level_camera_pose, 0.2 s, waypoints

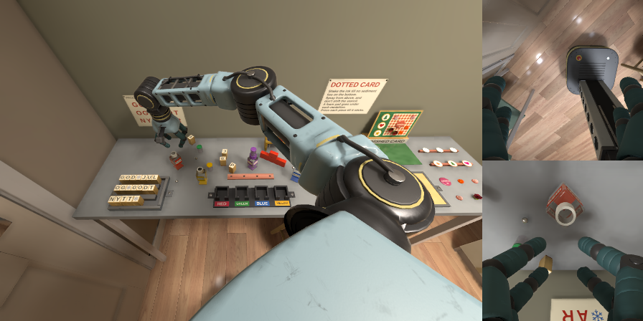R -251 488 505, -3 98 18, -100 -2 -4, 31, tips 19 -24 131, 19 24 131, -19 24 131, -19 -24 131. L -344 297 -101, 0 100 0, 70 0 71, 112, tips 19 66 131, 19 -66 131, -19 -66 131, -19 66 131. Base. Head -46 50. Camera 594, 0 77 64, 100 0 0
R437622376497598518400498496031t500500500i500500500m500500500r500500500 L414574225500600500570500571112t500500500i500500500m500500500r500500500 B500500500 E500500

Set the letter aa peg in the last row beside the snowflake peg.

R447631393481592533413500451031
